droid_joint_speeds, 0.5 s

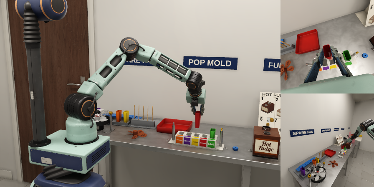R joints 21 46 -45 89 -94 -59 -101, 572 -419 193, 68 1 -73, 0 -100 -1, 27. Torso joints 336. Base. Camera -984 -654 615, 92 34 -20, 35 -94 0

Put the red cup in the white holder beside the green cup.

[0.20, 0.17, 0.05, -0.16, 0.05, -0.07, -0.06, 0.82, 0.000, 0.000, 0.000, 0.000]
